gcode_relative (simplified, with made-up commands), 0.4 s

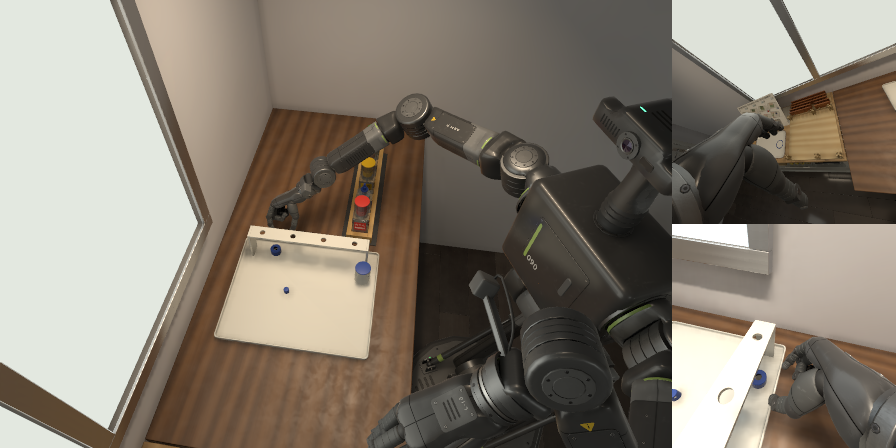R 544 -503 64, 25 43 -87, 86 -51 0, 28, tips 15 17 125, 15 76 125, 6 43 74, -10 40 65, -21 39 60. L 479 234 560, 0 0 -100, -100 0 0, 96, tips 15 12 123, 21 -106 124, 4 -106 125, -13 -107 122, -28 -104 102. Base. Camera 618 339 1154, -17 -59 -79, -96 28 0

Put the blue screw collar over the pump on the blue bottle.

T1 G91 G1 X19.8 Y22.6 Z-28.2 A0.0 B0.0 C0.0 S27.5
T2 G91 G1 X0.5 Y0.1 Z-0.2
